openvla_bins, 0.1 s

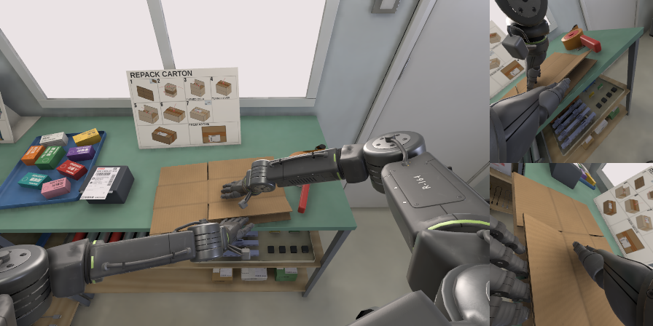R -10 137 774, 12 76 64, -71 -39 58, 26, tips 46 87 62, 22 120 82, 3 132 82, -15 121 82, -33 101 74. L -18 233 657, 18 77 61, -21 64 -74, 24, tips 47 -87 62, 23 -120 82, 8 -127 88, -14 -121 83, -34 -103 71. Base. Head -21 46. Camera 1488, 0 -69 -72

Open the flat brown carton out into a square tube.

128 128 128 128 128 128 35 128 128 128 128 128 128 128 127 128 128 128 128 128 128 128 122 129 130 128 128 128 87 128 128 128 128 128 128 128 127 126 128 127 127 128 128 128 128 128 128 128 128
